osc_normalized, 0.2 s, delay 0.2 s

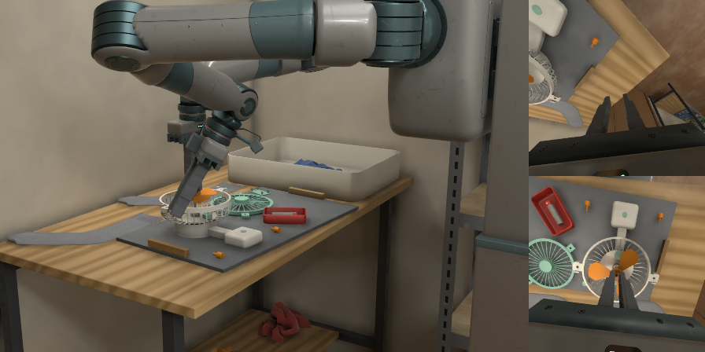R 650 48 125, 0 0 -100, 4 100 0, 10. L 527 253 142, 34 37 -86, -73 68 1, 29. Base. Camera -400 1298 569, 54 -80 -25, -83 -56 0

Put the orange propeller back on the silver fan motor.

[0.000, 0.001, -0.075, 0.000, 0.000, 0.000, 0.85, 0.000, 0.000, 0.000, 0.000, 0.000, 0.000, 0.54, 0.000, 0.000, 0.000]
